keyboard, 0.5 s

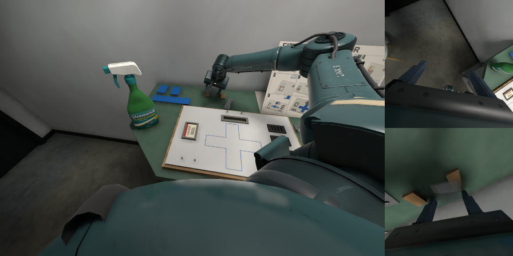R 116 408 637, -1 86 50, -93 -19 30, 60. L -448 109 81, -30 88 36, 78 1 63, 105. Base. Head -31 49. Camera 419, 0 76 65, 100 0 0

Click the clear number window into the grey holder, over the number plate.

R> x19
